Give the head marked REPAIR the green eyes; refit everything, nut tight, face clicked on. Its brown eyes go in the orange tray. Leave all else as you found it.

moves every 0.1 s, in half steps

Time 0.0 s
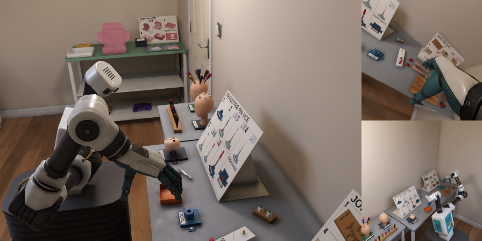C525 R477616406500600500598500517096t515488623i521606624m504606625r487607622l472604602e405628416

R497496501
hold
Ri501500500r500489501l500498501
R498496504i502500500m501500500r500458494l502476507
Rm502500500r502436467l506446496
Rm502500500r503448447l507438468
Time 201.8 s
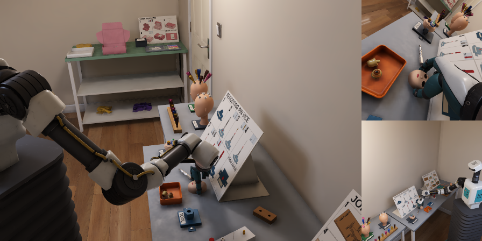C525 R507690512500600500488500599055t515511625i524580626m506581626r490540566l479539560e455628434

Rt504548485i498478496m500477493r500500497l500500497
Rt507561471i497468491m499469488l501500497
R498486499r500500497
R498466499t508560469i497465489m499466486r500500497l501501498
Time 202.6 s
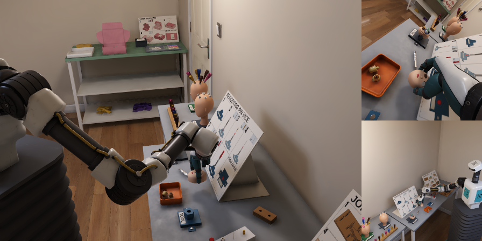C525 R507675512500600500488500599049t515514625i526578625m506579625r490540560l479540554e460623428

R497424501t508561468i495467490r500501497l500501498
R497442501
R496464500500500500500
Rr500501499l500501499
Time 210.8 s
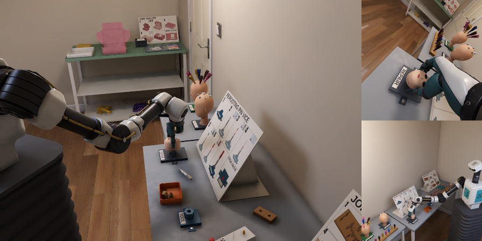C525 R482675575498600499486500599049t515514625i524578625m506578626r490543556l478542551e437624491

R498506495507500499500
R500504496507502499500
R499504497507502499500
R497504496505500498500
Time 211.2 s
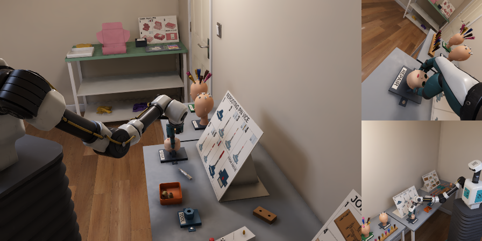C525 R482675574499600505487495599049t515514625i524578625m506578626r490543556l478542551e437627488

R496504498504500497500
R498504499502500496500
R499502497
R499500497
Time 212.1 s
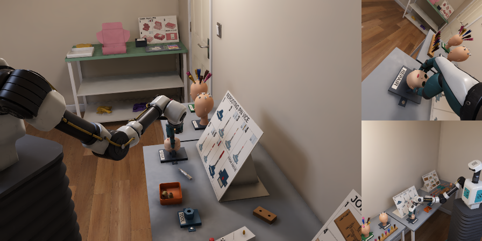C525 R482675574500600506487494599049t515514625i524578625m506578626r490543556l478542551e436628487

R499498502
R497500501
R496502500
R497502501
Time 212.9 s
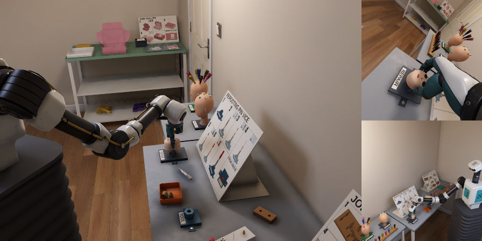C525 R482675574500600506487494599049t515514625i524577625m506578626r490543556l478542551e436628488

R498502499
hold
R498504499
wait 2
R501502498
R503502499
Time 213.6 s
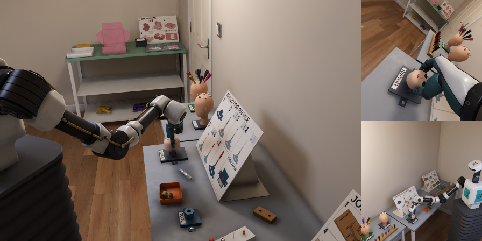C525 R482675574500600506487494599049t514514625i524577625m506578626r490543556l478542551e436628488

R504500497
R500498496
R497500496
R497502496
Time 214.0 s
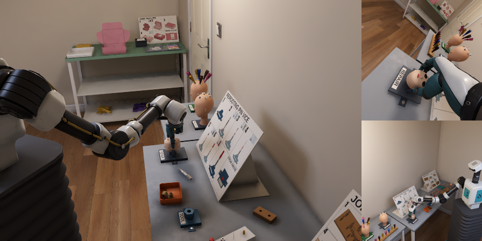C525 R482675574500600506487494599049t515514625i524577625m506578626r490543556l478542551e436628487

hold
R496504498
hold
R498502495
Rt509562467m499468487
R498502495
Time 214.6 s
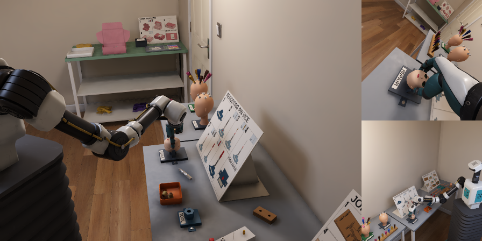C525 R482675574500600506487494599049t514514625i524578625m506578626r490543556l478542551e436628487

R496500494
R495498493
R496500494
R495498496
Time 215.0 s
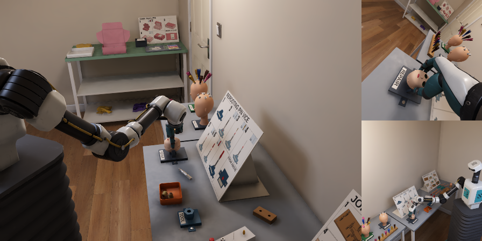C525 R481675574500600506487494599048t514515625i524578625m505578626r490543556l478542551e436629486

hold
R495500497
R496502500
R496506500
hold
R495506497
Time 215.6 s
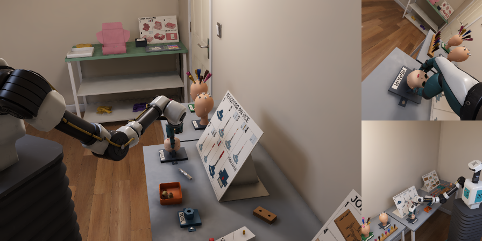C525 R481675574501600506487494599048t515514625i524578625m505578626r490543556l478542551e436628487

R494504499
R493502501
hold
R494500504
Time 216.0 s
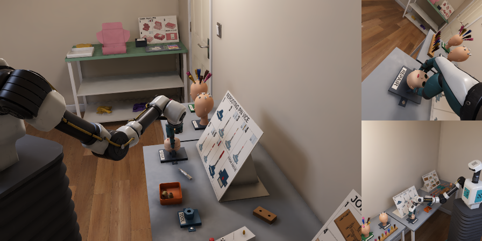C525 R481675574501600506487494599049t514514625i524578625m505578626r490543556l478542551e436628487

hold
R494500504
R496496505
R497496505
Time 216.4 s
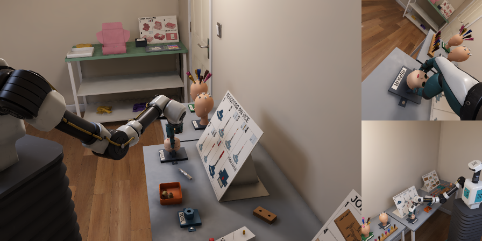C525 R481675575501600505487495599049t515514625i524577625m505578626r490543556l478542551e436628488

R496498503
R496500500
R496502500
hold
R496504500
R499502502
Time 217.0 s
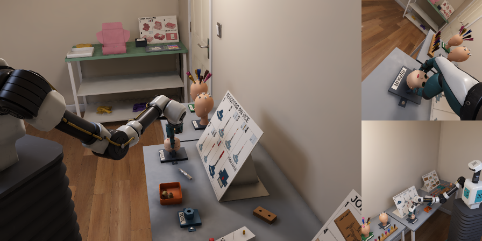C525 R481675575501600506487494599049t515513625i524577625m505577626r490543556l478542551e436628488

R501500503
hold
R504498502
R502498501
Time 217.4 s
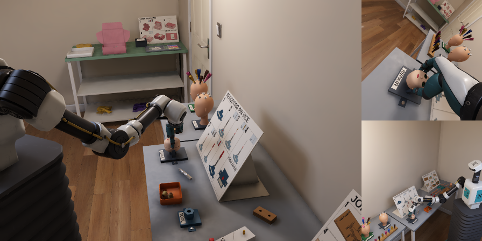C525 R482675575500600506487495599049t516513625i524577625m506577626r490543556l478542551e436627488

R498500499
hold
R498502499
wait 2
R502500496
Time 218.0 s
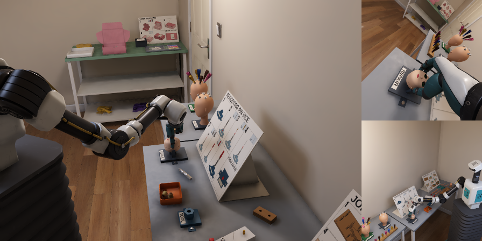C525 R482675575500600506487494599049t516514625i524577625m506577626r490543556l478542551e436628488

R504500495
hold
R504498495
R500498496
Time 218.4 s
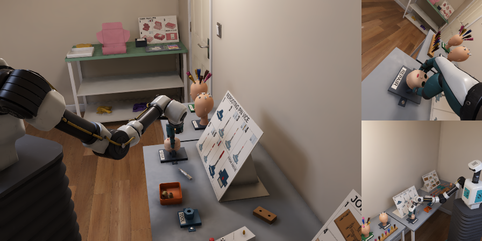C525 R482675574500600506487494599048t517514625i524578626m506578626r490543556l478542551e436628487

R499500497
R497502496
R497504496
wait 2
R499502493
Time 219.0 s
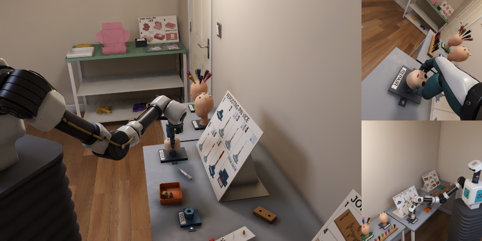C525 R482675574500600506487494599048t516514625i524578626m505578626r490543556l478542551e436628487

R498502495
R497504496
R496504498
R496506498
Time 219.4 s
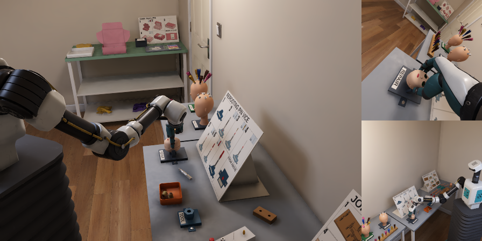C525 R482675574500600506487494599048t516514625i524578626m505578626r490543556l478542551e436628487

hold
R495504496
R495502491
hold
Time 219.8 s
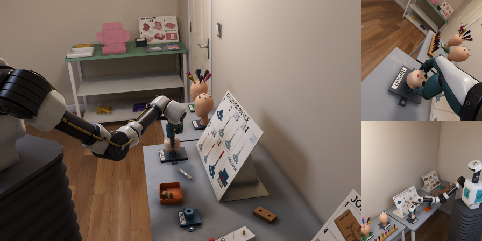C525 R482675574501600506487494599048t516514624i523578626m505578626r490543556l478542551e436628487

R495500491
R494500495
R495502497
R495504497t507561468m500468486
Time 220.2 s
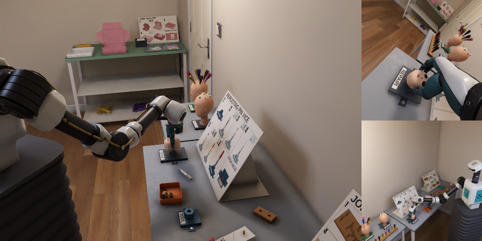C525 R481675574501600506487494599048t516514624i523578626m505578626r490543556l478542551e436629487

R496506498
hold
R495506497
R493504496
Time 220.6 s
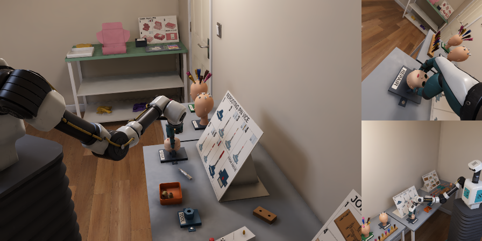C525 R481675574501600506487494599048t515514624i524578626m506578626r490543556l478542551e436628487

R492502494
hold
R490500497
R494500499
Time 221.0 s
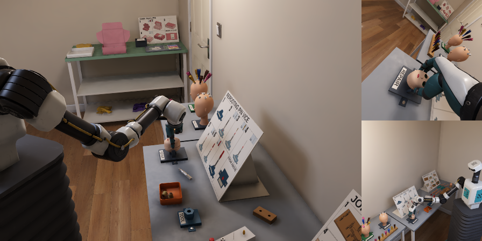C525 R481675574501600506487494599048t513515624i524578626m506578626r490543556l478542551e435629487

R494502499
R494504499
R496506500
hold
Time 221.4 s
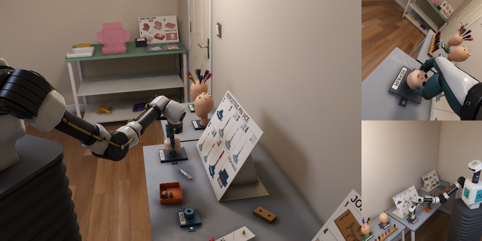C525 R481675574501600506487494599049t514514624i524577626m506578626r490543556l478542551e436628487

R493504501
R493502501
R496502500
hold
R496504500
hold
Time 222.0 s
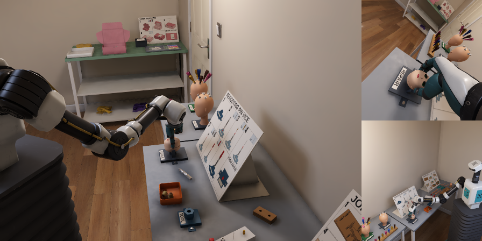C525 R481675574501600506487494599049t513514624i524577626m506578625r490543556l478542551e436628487

R494504499
R495502502
Rt510562467
R496502500
hold
R496504500
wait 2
R496502505
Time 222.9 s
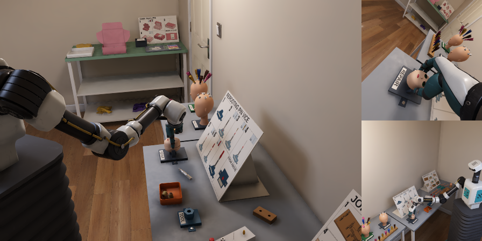C525 R481675574501600506487494599049t514514624i524577626m506578625r490543556l478542551e436628488

R497500505
hold
R498498504
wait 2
R498504504
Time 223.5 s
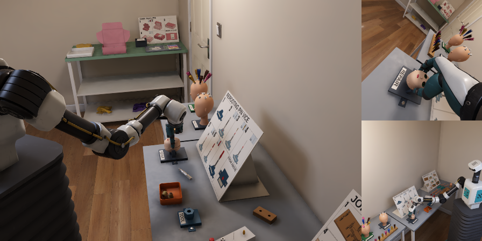C525 R481675575500600505487495599049t514513624i524577626m506577625r490543556l478542551e436627488

R496512503
R496518503
R497524501t510563467m499470488
R496528500
